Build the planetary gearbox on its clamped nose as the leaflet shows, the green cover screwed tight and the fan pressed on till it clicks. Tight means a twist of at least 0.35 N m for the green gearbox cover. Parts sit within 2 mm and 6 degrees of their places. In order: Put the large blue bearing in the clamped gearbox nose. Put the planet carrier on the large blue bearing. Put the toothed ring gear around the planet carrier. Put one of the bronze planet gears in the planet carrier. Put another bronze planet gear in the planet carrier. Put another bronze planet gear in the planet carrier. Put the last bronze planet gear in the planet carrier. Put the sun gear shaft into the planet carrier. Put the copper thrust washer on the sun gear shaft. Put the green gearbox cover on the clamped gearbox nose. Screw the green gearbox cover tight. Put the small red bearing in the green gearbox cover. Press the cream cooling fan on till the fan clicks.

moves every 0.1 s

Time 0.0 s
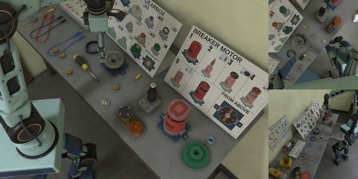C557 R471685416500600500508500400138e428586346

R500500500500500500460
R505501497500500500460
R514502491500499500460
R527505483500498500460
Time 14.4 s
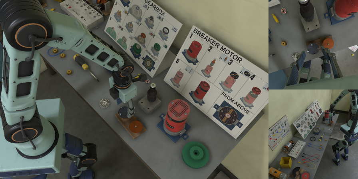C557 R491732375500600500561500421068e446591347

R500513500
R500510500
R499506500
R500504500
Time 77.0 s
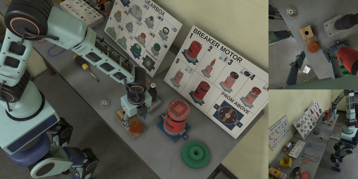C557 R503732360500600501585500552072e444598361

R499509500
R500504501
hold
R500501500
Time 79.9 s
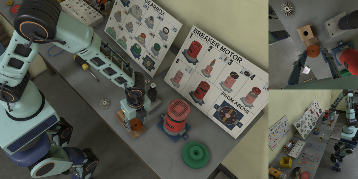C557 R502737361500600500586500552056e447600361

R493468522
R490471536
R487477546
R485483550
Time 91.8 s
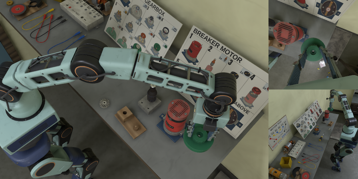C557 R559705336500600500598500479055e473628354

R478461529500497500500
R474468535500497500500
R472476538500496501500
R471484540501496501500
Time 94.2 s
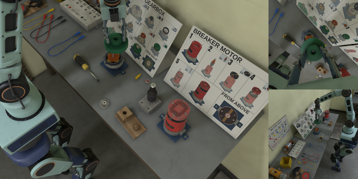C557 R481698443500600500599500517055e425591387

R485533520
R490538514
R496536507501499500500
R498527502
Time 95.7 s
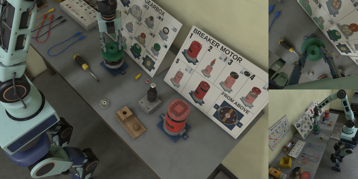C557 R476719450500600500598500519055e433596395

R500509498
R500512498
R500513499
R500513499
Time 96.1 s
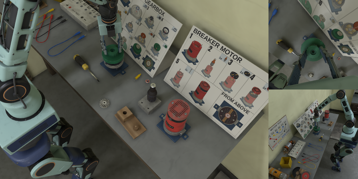C557 R476724449500600500598500519055e435597396

R500513499
R500509500
R500505500
R500503500
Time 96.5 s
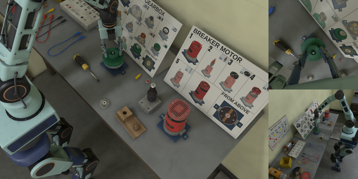C557 R476728449500600500598500519055e437599398

R500502500
hold
hold
R500500500500521500500
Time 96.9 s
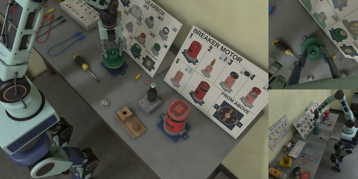C557 R476729449500600500599500515055e437599398

R500500500500543500500
R500500500500550500500
R500500501500550500500
R500500501500551500500
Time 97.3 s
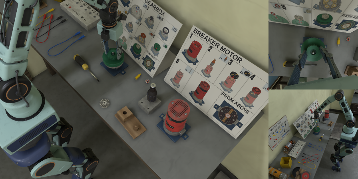C557 R476729449500600500582500443055e433599402

R500500501500551500500
R500500500500551500500
R500500500501551500500
R500500500501551500500
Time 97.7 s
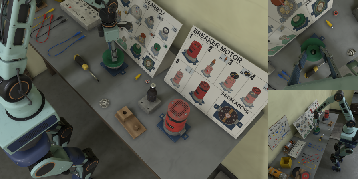C557 R476729449500600500518500402055e429599406

R500500501501550500500
R500500501501550500500
R500500500501551500500
R500500500501551500500
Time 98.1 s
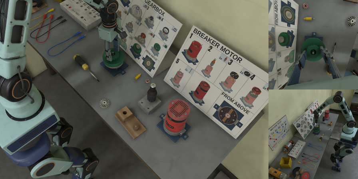C557 R476729449500600500445499416055e425600410

R500500500501552500500
R500500500501551499500
R499500501500550499500
R499500501500551499500
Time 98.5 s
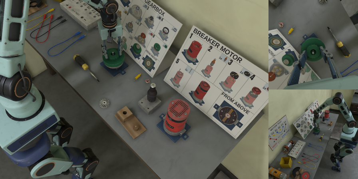C557 R476729449499600500402499479055e420601415

R499500501500548499500
R499500501500536499500
R499500501500523499500
R499500501500512499500
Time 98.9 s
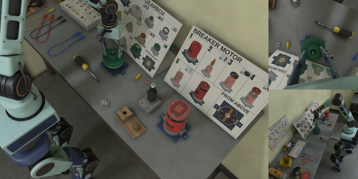C557 R476729449499600500404500527055e417602418

R499500501500506499510
R499500501500502499508
hold
hold
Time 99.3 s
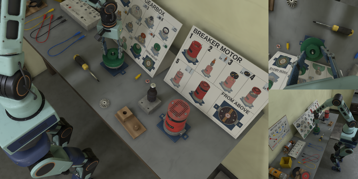C557 R476729449500600500405500531063e416602419

R500500499500496500500
R500500499500477500500
R500500500500456500500
R501500500500447500500
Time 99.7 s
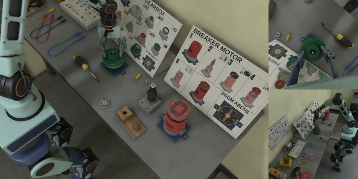C557 R476729449500600500401500487063e418601416

R501500500500446500500
R500500500500446500500
R500500499500446500500
R500500499500446500500
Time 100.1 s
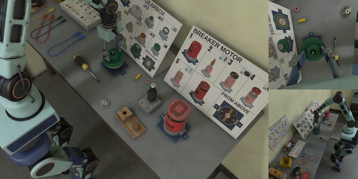C557 R476729449500600500443500418063e423600411

R500500500500447500500
R500500500500447500500
R501500500499447500500
R500500500499446500500
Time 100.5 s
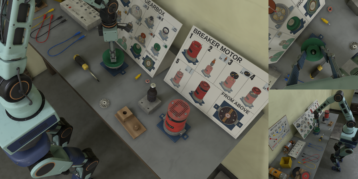C557 R476729449500600500520500402063e428599407

R500500500500446500500
R500500500500446500500
R500500500500446500500
R500500500500446500500
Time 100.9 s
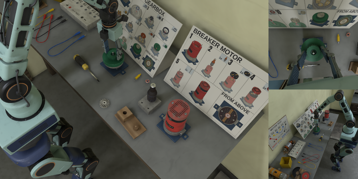C557 R476729449500600500586500449063e432599402

R500500499500447500500
R500500500500446500500
R500501500499445500500
R500501500499447500500
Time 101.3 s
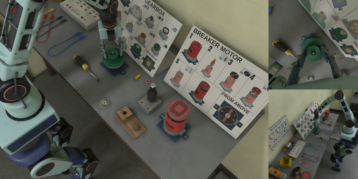C557 R476729449500600500596500528063e437599398

R500500500500446500500
R501499500500446500500
R500500500500447500500
R500501500500447500500
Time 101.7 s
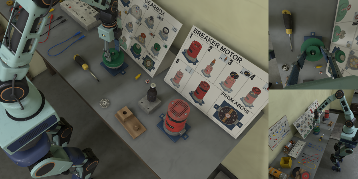C557 R476729449500600500546500589063e442600394

R500501499500446500500
R500500499500445500500
R500500500500449500500
R500500500500462500500
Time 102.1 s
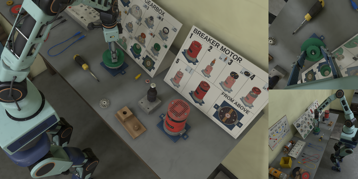C557 R476729449500600500470500595063e447602389

R500500500500476500500
R500500500500488500500
R500500500500495500500
hold
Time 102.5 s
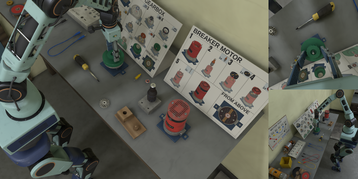C557 R476729449500600500454500589063e449603387

R500500500500500500500
R500500500500500500460
R500500500500500500460
R500500500500500500460
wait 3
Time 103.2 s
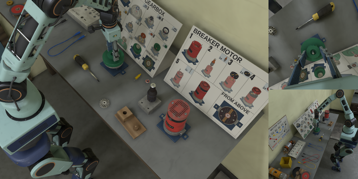C557 R476729449500600500454500589054e449603387

R500500500500500500460
R500500500500500500490
R500500500500500500490
R500500500500500500490
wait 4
R500500500500522500500
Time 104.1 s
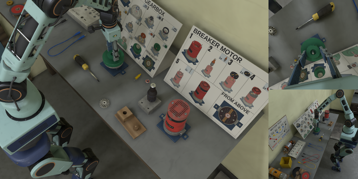C557 R476729449500600500454500589054e449603387

R500500500500543500500
R500500500500551500500
R500500500500551500500
R500500500500551500500
